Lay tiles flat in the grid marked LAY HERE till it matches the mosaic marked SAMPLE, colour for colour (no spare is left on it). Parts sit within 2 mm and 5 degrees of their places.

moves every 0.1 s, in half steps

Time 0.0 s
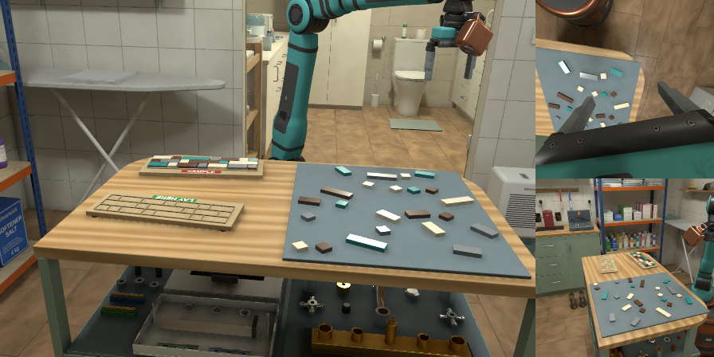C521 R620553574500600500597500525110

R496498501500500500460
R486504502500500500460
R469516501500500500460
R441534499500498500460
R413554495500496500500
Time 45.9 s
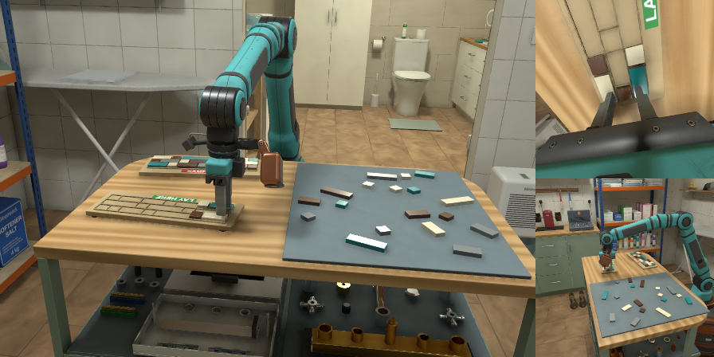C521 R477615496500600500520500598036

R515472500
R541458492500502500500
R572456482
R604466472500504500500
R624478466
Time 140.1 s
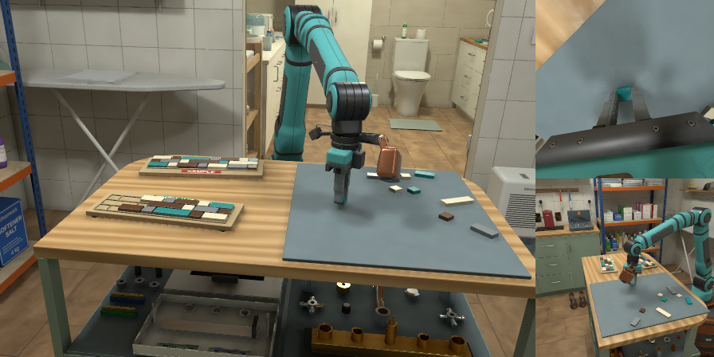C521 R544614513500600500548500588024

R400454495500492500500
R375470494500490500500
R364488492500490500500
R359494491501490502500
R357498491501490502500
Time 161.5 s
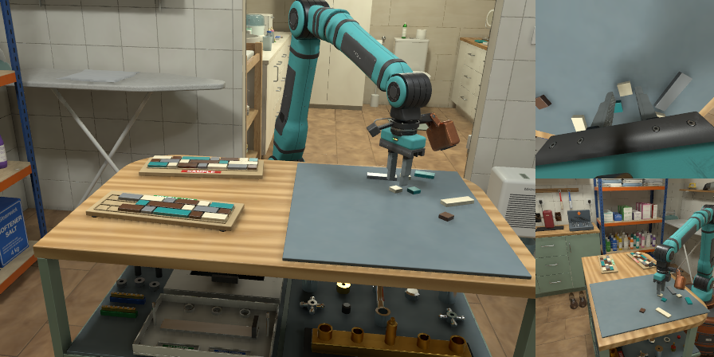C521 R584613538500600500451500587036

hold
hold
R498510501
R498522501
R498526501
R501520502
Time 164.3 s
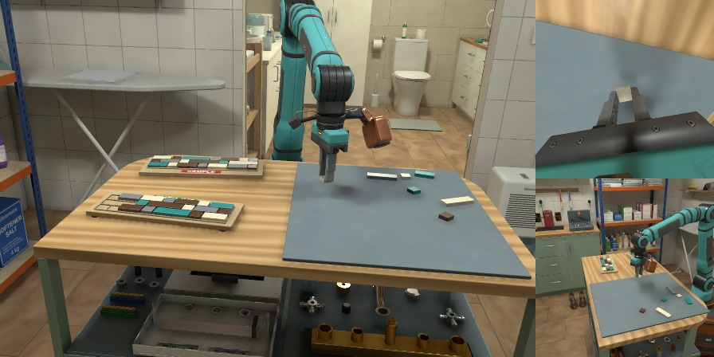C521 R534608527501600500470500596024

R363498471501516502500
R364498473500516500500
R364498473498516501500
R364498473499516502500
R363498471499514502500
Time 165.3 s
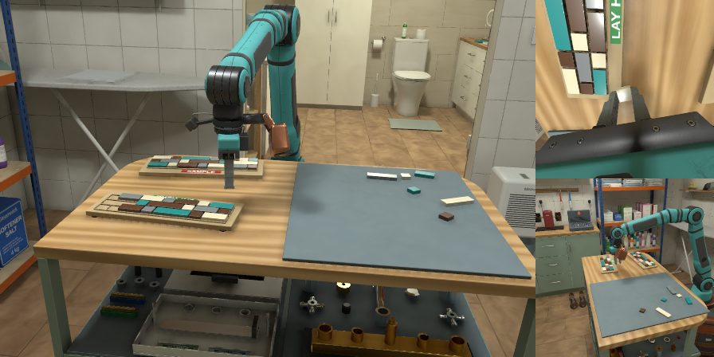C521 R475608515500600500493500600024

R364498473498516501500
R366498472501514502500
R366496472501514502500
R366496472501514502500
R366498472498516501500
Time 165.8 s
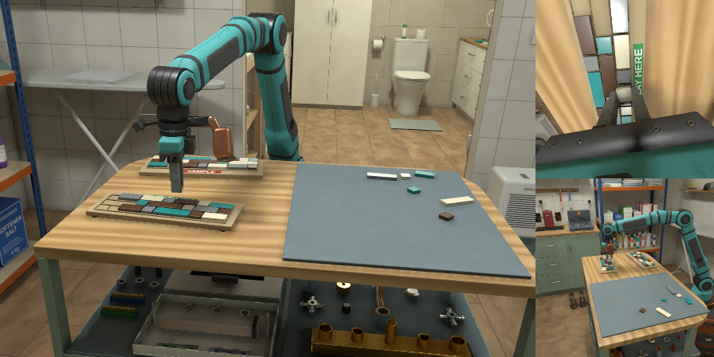C521 R446608508501600500504500600024

R367500474499516502500
R368502473501516502500
R378508477501514502500
R395516480500514500500
R429522486498512501500
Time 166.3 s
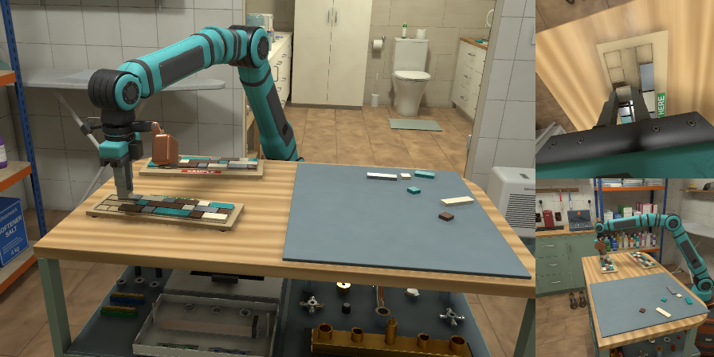C521 R418610502501600500516499599024

R462520493499510502500
R487514498
hold
hold
hold
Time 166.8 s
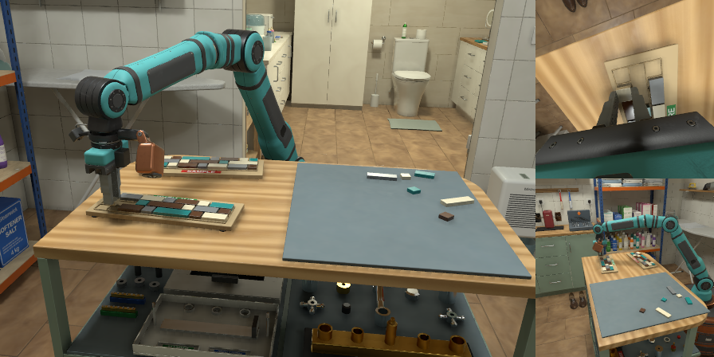C521 R413613501500600500520500598024

hold
hold
hold
R505496503
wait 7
R501504504
R501512504
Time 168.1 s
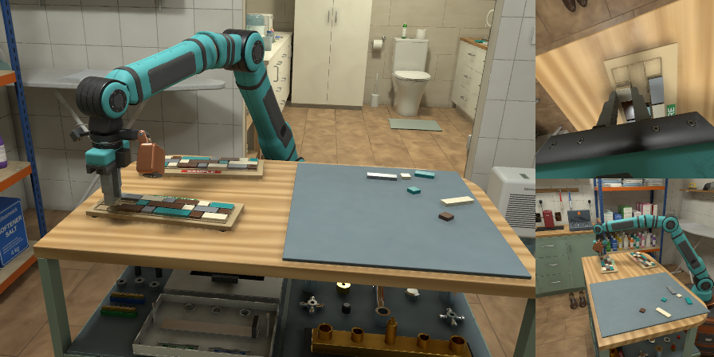C521 R414613501500600500520500598024

R501518502
R501516502
R501510502
hold
hold
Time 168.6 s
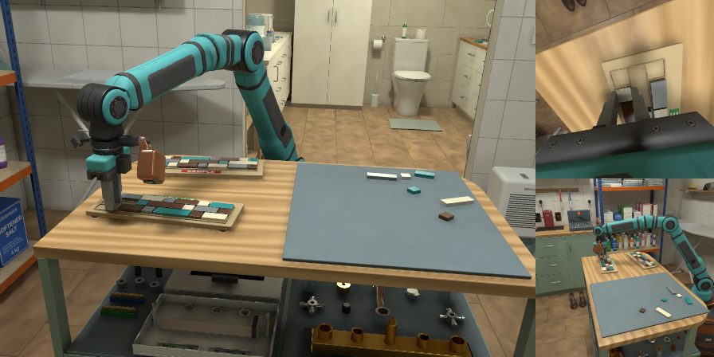C521 R414617502500600500520500598024

R501498502500500500512
hold
hold
hold
R503494503
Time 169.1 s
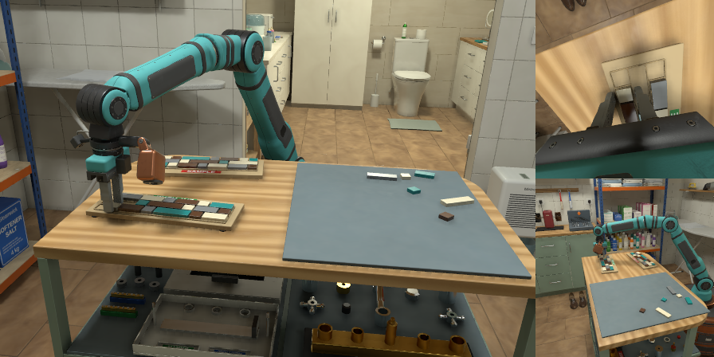C521 R413617502500600500520500598036

R505482503
R513470502500502500500
R538454501500506500500
R571450501500510500500
R605456501500514500500
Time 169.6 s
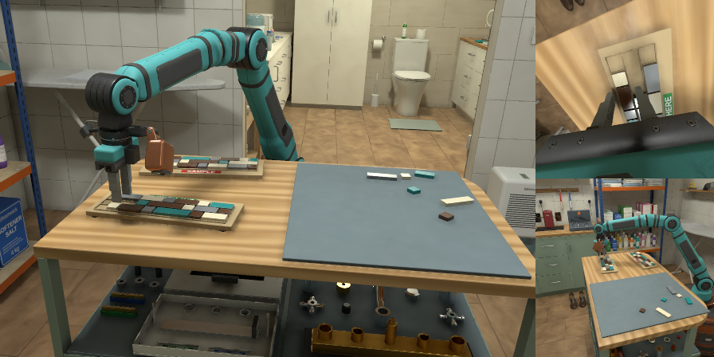C521 R421610501500600500524500597036

R626472503500514500500
R636486500500514500500
R640494501500514500500
R640496501499516498500
R643498502499516498500
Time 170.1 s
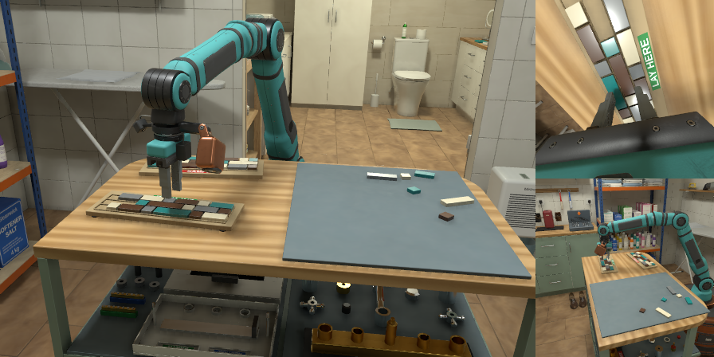C521 R450608501500600500534500594036

R642496500499514498500
R642498500500514500500
R642496500500514500500
R641496503498514501500
R641496503499514498500
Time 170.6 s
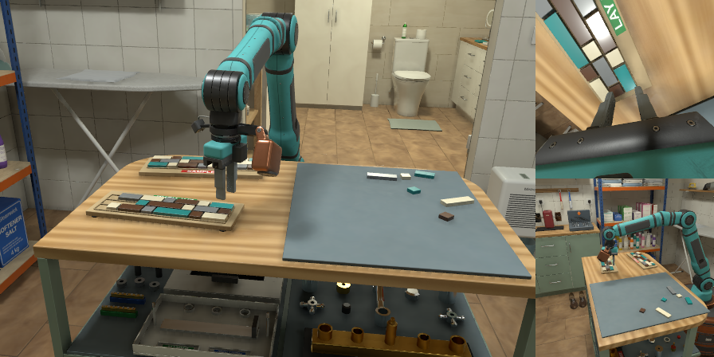C521 R481608501499600500544500590036

R640496501499514498500
R642496500499516498500
R642498500500516500500
R643498502500514500500
R640496501499514498500
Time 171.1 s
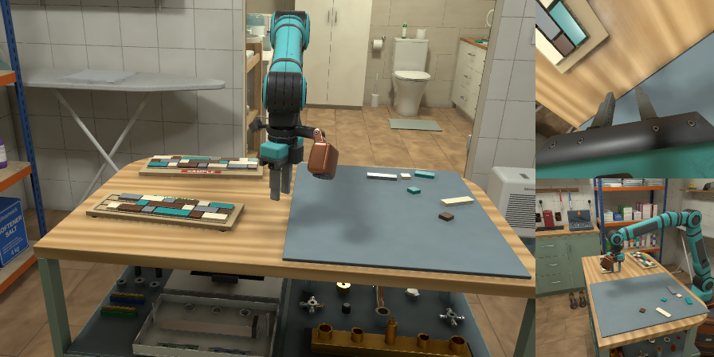C521 R511608500499600501554500584036

R640496501499514498500
R640496501499514498500
R643498502500514500500
R642498500500514500500
R640498501498516501500
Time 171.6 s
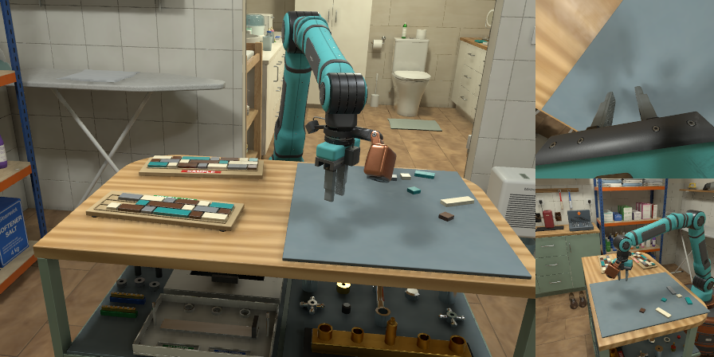C521 R541608500499600501563500578036

R640496501498516499500
R640498501499516498500
R640498501499514498500
R640498501499514498500
R640496501499514498500
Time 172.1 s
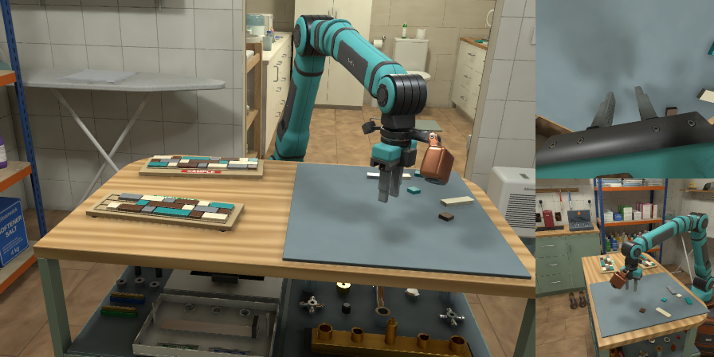C521 R572608499500600500571500570036

R640498501500514500500
R638502500500514500500
R628510501500514500500
R611520502499514498500
R578524501499512498500
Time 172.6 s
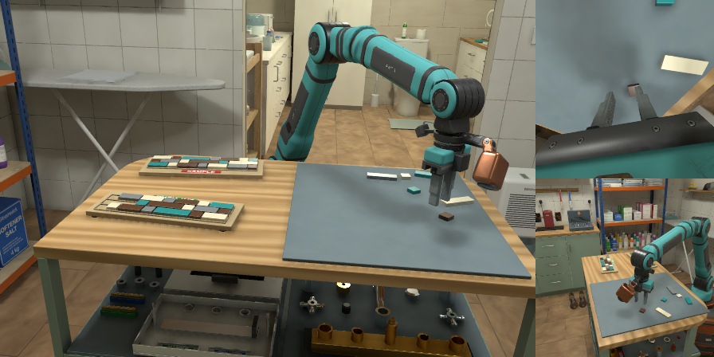C521 R600610499499600500578501562036

R544526501499508498500
R515516502
hold
hold
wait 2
R498498501500502500500
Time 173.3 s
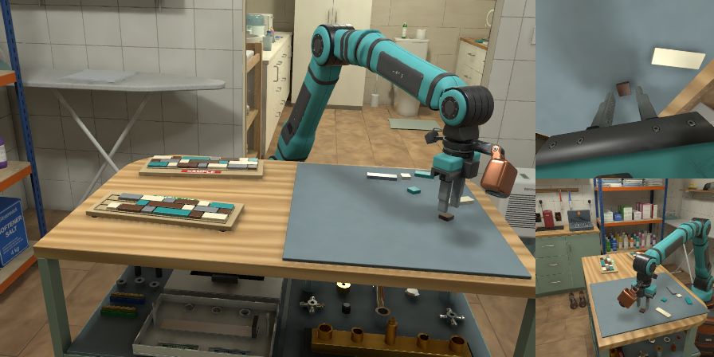C521 R603613499500600500580500560036

R498504501
R498516501
R498522501
R498522501
R499514502
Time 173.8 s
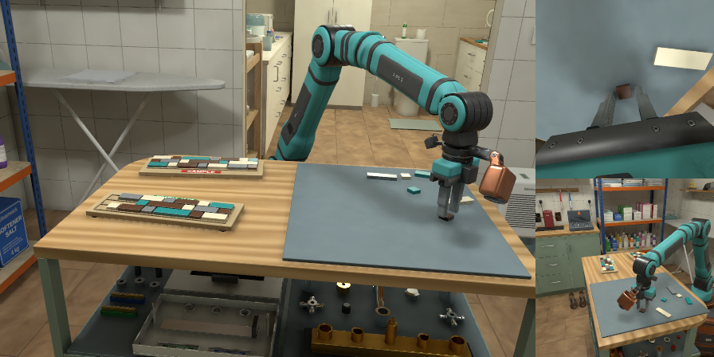C521 R603617499500600500581500559036

R499506502
hold
hold
R498498501500500500464
hold
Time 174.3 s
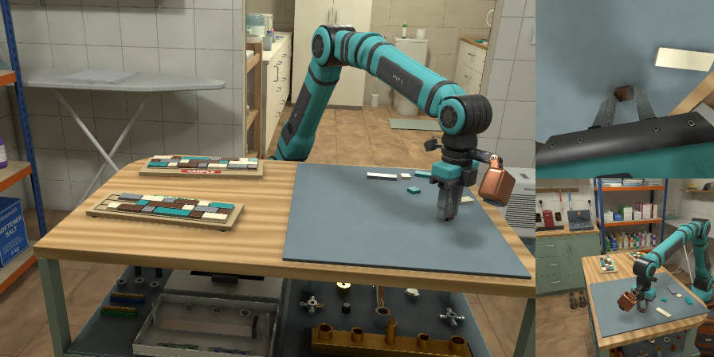C521 R603618499500600500581500559024

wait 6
R496498501
hold
hold
R496486501
R488470502500498500500
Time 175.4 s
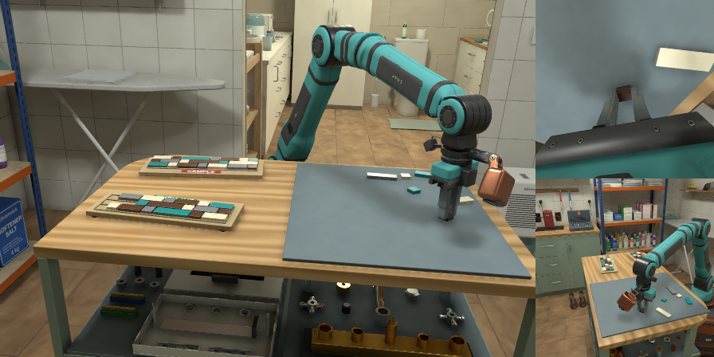C521 R603618499500600500581500559024

R464450505500494500500
R433442508500490500500
R400450510500488500500
R380466512500486500500
R368484513500486500500
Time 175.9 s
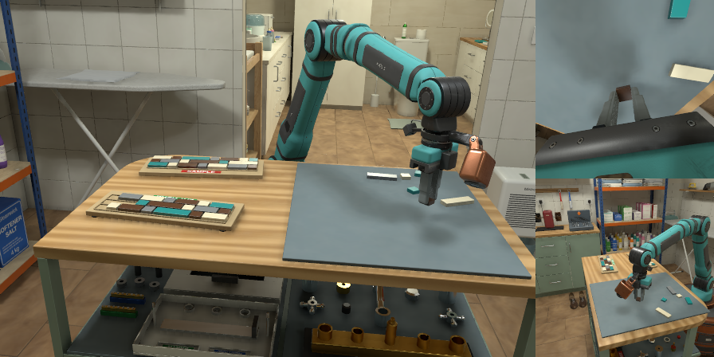C521 R588609500500600500576500565024

R364492514500486500500
R364496512500486500500
R364498512500486500500
R364498512500486500500
R364498514501486502500
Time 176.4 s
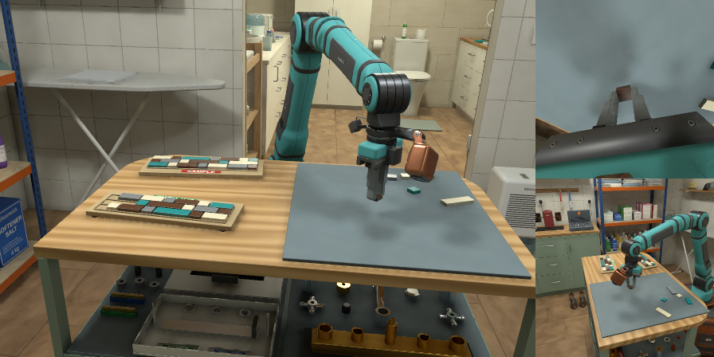C521 R559608503501600500569499572024

R364496514501486502500
R364498514501486502500
R364496514500486500500
R364498512500486500500
R366498512498486501500
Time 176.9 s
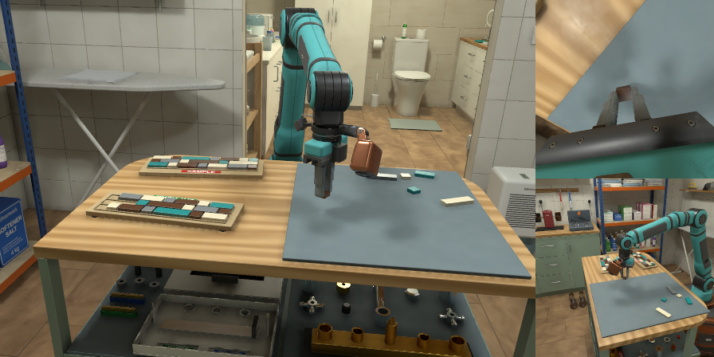C521 R530608505501600500561499579024

R366496514499488502500
R366496514499488502500
R366496514501486502500
R366498514500486500500
R366498514500486500500
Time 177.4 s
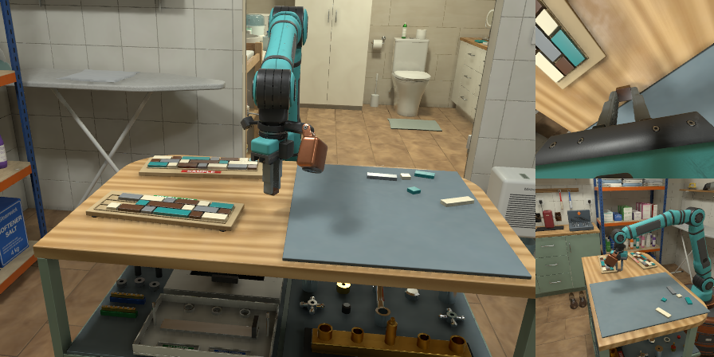C521 R501608508501600500552500585024

R364498514501486502500
R366498514501486502500
R366496514501486502500
R366496514501486502500
R366496514501486502500
